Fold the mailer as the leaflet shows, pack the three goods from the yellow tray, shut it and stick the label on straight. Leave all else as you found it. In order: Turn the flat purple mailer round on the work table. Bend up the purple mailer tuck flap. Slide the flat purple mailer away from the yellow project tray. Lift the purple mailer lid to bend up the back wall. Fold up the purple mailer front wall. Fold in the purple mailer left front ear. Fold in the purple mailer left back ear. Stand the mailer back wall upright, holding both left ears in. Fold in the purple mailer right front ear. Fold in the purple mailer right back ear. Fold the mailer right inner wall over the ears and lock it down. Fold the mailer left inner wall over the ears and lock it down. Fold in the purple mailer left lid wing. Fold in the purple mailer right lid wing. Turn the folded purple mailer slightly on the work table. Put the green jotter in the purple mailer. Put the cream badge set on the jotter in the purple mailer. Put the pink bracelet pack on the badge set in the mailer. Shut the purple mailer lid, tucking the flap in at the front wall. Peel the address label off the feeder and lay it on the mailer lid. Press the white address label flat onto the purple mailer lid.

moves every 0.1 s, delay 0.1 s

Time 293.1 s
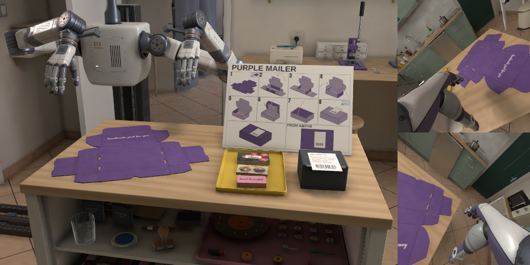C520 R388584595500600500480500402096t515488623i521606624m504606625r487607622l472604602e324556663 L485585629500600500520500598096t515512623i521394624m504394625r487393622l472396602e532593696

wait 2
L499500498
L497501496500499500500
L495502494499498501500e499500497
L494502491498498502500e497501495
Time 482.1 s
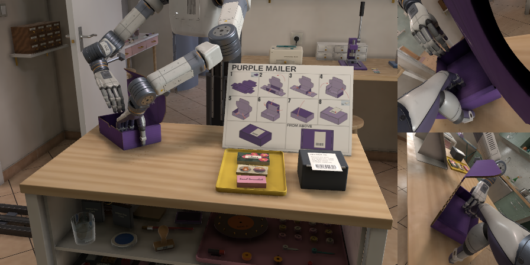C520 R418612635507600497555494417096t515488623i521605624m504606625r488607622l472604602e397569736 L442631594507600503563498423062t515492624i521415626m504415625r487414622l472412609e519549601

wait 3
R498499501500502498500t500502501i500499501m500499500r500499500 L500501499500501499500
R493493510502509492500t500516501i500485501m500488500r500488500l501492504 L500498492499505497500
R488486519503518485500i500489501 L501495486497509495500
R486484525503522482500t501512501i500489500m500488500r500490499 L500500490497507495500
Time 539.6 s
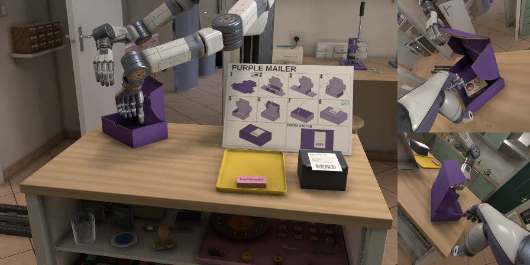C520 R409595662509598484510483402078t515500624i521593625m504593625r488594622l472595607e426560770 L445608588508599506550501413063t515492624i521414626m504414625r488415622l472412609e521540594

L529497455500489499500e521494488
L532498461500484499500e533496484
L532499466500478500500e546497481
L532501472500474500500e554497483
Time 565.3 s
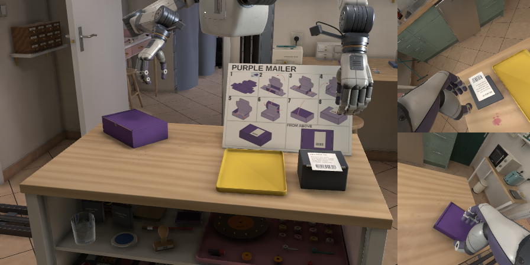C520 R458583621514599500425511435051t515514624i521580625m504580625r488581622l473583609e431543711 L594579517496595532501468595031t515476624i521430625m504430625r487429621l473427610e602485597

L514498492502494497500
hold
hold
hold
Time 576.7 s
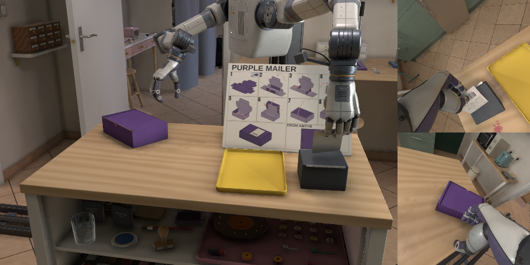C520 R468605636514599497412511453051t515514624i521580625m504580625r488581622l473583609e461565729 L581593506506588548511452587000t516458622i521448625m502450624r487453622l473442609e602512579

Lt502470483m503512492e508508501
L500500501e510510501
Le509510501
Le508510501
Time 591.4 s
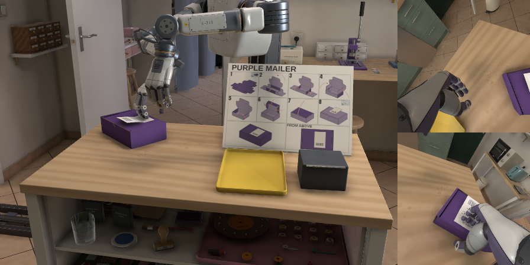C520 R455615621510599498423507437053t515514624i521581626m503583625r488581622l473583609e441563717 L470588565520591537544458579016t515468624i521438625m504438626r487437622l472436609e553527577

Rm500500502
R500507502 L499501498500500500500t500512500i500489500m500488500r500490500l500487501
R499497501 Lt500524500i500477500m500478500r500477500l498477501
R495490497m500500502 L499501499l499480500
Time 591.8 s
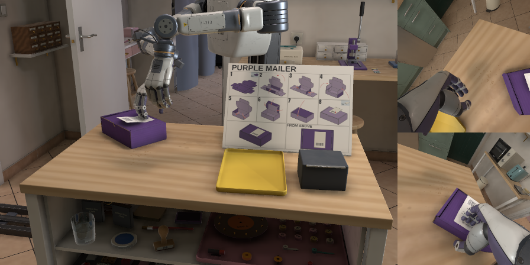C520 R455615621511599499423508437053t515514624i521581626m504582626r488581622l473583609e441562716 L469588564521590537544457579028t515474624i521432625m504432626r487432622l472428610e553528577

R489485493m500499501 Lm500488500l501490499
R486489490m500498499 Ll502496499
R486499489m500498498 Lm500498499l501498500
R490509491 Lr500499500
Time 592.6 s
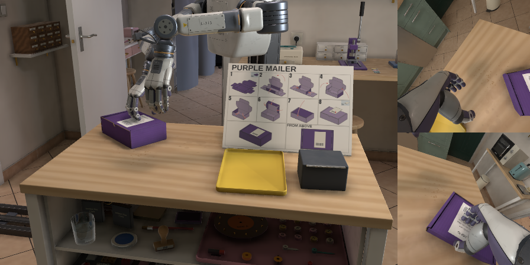C520 R448615616514599500423511437052t515514624i521581626m504580625r488581622l473583609e443562713 L469588564521590537544457579063t515492624i521415625m504415625r487414622l472412609e553527577

hold
R501504501m500502502
R501495501e497494500
R497487498m500503502
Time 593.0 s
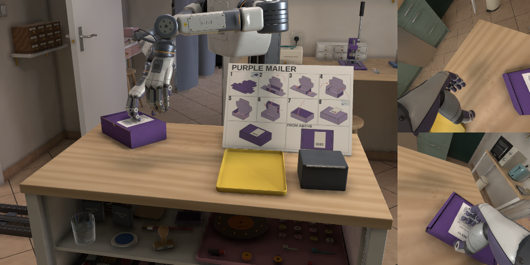C520 R448615615512599499423509437051t515514624i521581626m504579624r488581622l473583609e443562713 L469588564521591537544457579063t515492624i521415625m504415625r487414622l472412609e553527577

R489483492m500501500
R484490487m500500499
R481500486m500499499
R485509489
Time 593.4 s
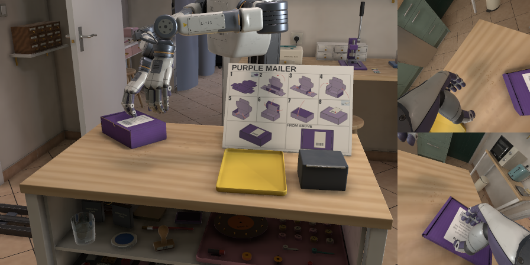C520 R444611612514599500423511437052t515513624i521581626m504581625r488581622l473583609e445558710 L469588564521590537544457579063t515492624i521415625m504415625r487414622l472412609e553528577

R492514494
R498515498
R500513501
R501509501
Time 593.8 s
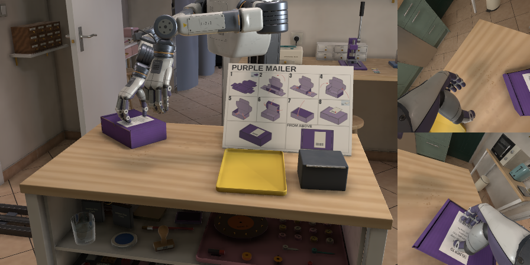C520 R441615609514599500423511437052t515513624i521581626m504581625r488581622l473583609e446560708 L469588564521590537544457579063t515492624i521415625m504415625r487414622l472412609e553528577

hold
Rm500500502
hold
R501507501
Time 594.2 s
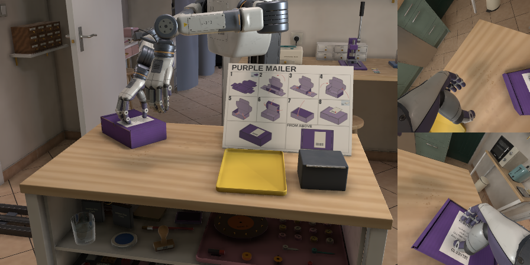C520 R441616609512599499423509437051t515513624i521580626m504580624r488581622l473583609e447560709 L469588564521591537544457579063t515492624i521415625m504415625r487414622l472412609e553528577

R501496501t500488500i500513500m500515502r500512500l500508499
R501477501t500484500i500520499m500522502r500515500l500511498e493484501
R498462506i500514499m500520500e484470507
R494461516i500504500m500505499e479471515
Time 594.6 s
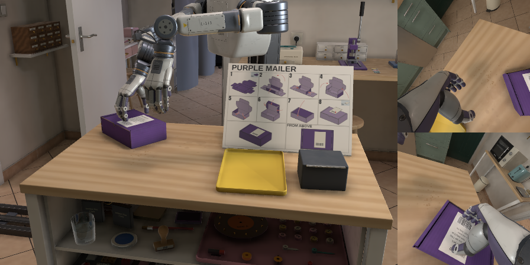C520 R441608610513599500423510437084t515500625i521597625m504599626r488595622l473593608e443554709 L469588564521590537544457579063t515492624i521415625m504415625r487414622l472412609e553528577

R491469529i500499500m500497499l500503499e476481527
R488477538r500501500
R486481542l500503499
R485482544m500499500
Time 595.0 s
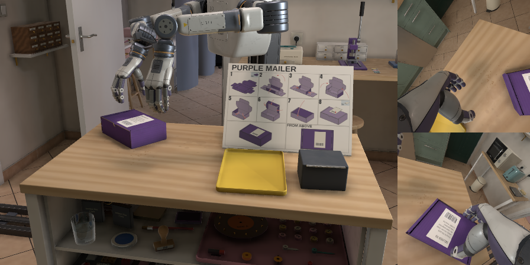C520 R436598622513599500423510437084t515497624i521596625m504597625r488596622l473596607e435549718 L469588564521590537544457579063t515492624i521415625m504415625r487414622l472412609e553528577

R485482544
R485482544
R486483544
R486483543
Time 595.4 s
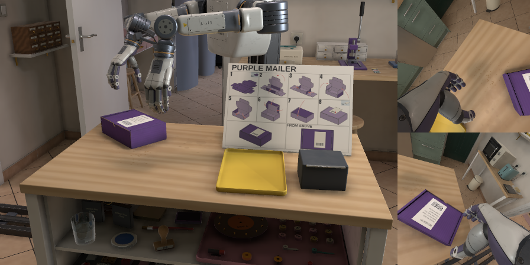C520 R429589643513599499423510437084t515497624i521596625m504596625r488596622l473597606e425547741 L469588564521590537544457579063t515492624i521415625m504415625r487414622l472412609e553528577

R489487533
R494493517
hold
hold
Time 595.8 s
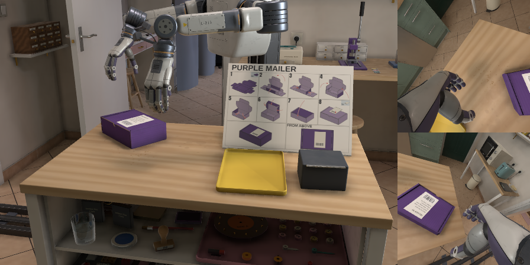C520 R425585652513599500423510437084t515497624i521596625m504596625r488596622l473597606e423545750 L469588564521590537544457579063t515492624i521415625m504415625r487414622l472412609e553528577

hold
hold
hold
hold
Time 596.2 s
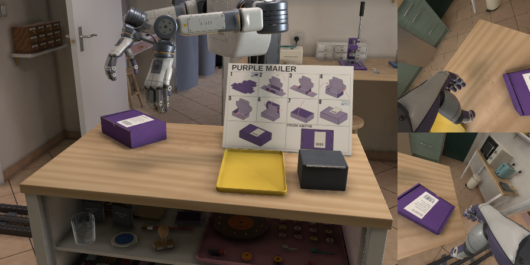C520 R425585652514599500423510437084t515497624i521596625m504596625r488596622l473597606e423545750 L469588564521590537544457579063t515492624i521415625m504415625r487414622l472412609e553528577

hold
hold
hold
hold
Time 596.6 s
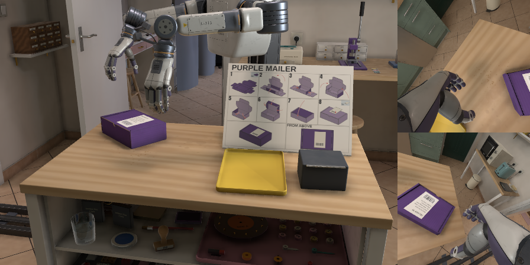C520 R425585652514599500423511437084t515497624i521596625m504596625r488596622l473597606e423545749 L469588564521590537544457579063t515492624i521415625m504415625r487414622l472412609e553528577

hold
hold
hold
hold
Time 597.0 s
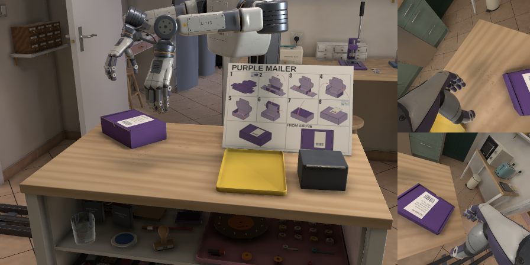C520 R425585652514599500423510437084t515497624i521596625m504596625r488596622l473597606e423545749 L469588564521590537544457579063t515492624i521415625m504415625r487414622l472412609e553528577

done
